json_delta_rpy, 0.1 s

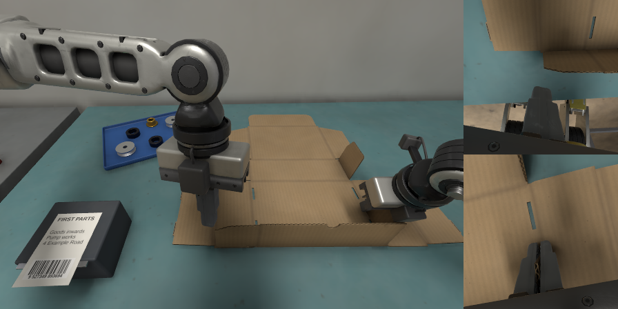R 445 -210 18, 37 8 -93, 22 -98 0, 3. L 290 91 116, -23 -6 -97, -3 -100 7, 0. Base. Head 12 42. Camera 121 19 406, 73 16 -67, 21 -98 0

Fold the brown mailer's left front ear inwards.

{"right": {"grip": 0.03}}
